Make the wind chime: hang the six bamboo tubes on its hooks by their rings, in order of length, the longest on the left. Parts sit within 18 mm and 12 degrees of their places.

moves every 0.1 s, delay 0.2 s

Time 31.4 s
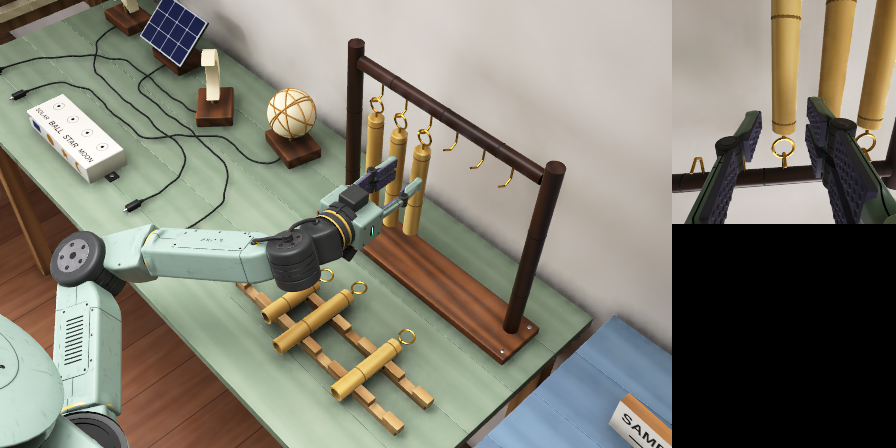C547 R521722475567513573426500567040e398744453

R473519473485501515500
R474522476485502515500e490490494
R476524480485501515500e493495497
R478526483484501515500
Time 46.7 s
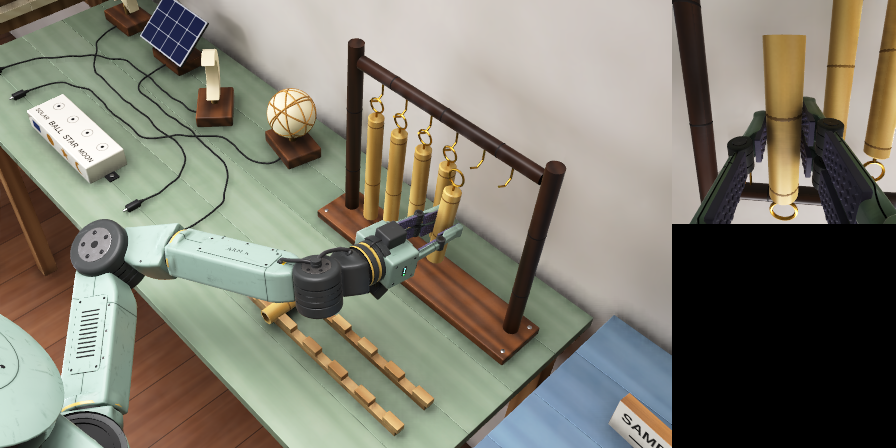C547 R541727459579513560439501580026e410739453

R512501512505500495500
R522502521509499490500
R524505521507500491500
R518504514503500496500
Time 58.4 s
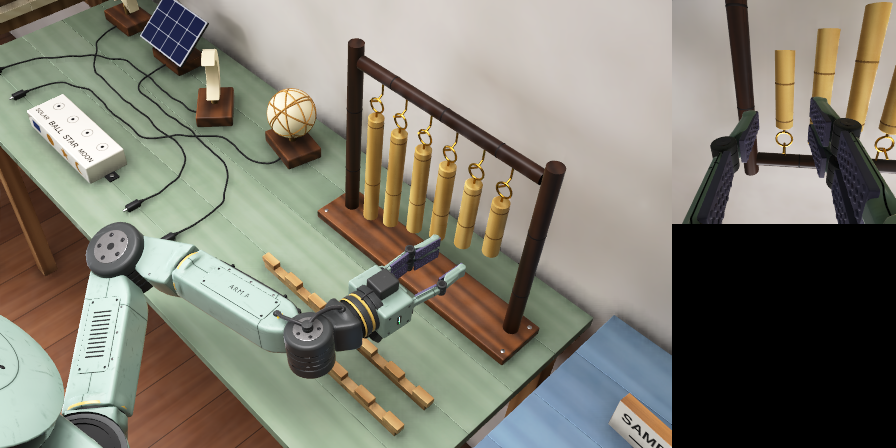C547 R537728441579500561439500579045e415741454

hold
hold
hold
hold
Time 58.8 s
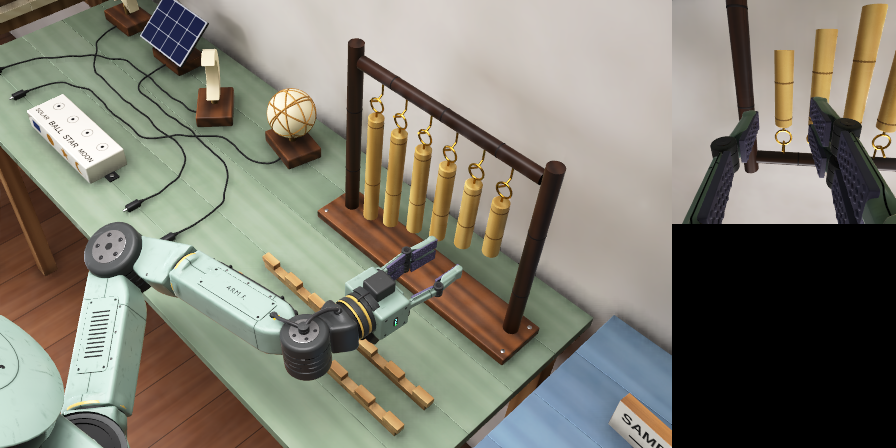C547 R537729441579500561439500579045e415741454

hold
hold
hold
hold
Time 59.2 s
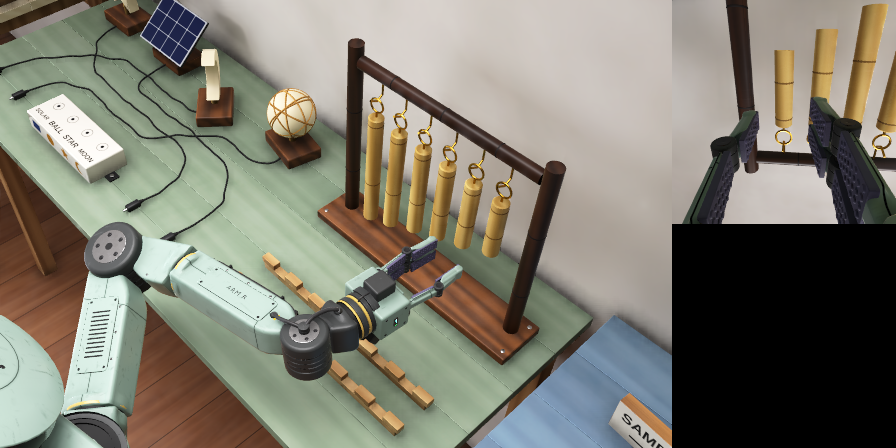C547 R537729441579500561439500579045e415741454

done
